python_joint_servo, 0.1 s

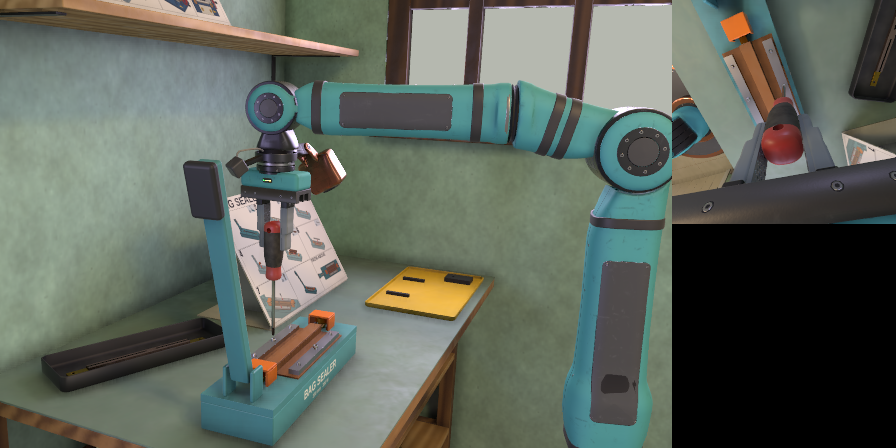R joints -28 -5 96 0 90 108, 539 255 1051, 0 0 -100, 98 18 0, 31. Camera -184 1004 1305, 61 -77 -21, -78 -63 3
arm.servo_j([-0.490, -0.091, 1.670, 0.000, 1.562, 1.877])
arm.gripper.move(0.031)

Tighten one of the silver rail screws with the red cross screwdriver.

arm.servo_j([-0.492, -0.092, 1.671, -0.002, 1.555, 1.294])
arm.gripper.move(0.022)
